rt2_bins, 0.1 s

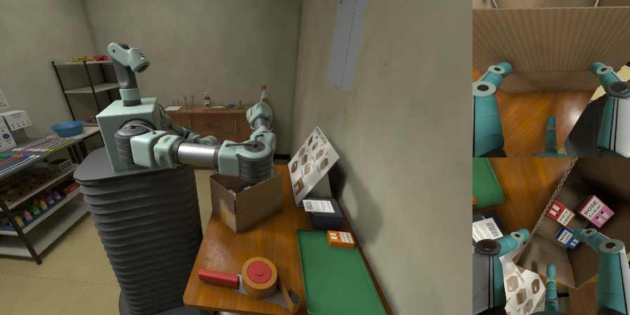R 474 -159 219, 3 -1 -100, -39 92 -2, 79, tips 0 -48 147, 41 23 147, -41 23 147. L 382 3 101, 26 -81 -53, -74 -52 43, 135, tips 0 75 147, 66 -38 146, -65 -38 147. Base. Camera 182 -881 662, 23 87 -44, 96 -27 -3

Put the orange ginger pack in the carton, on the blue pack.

0 145 111 126 123 122 140 112 128 128 128 128 128 128 128 128 128 128 128 128 128 128 128 12 128 128 128 128 128 128 128 128 128 128 128 128
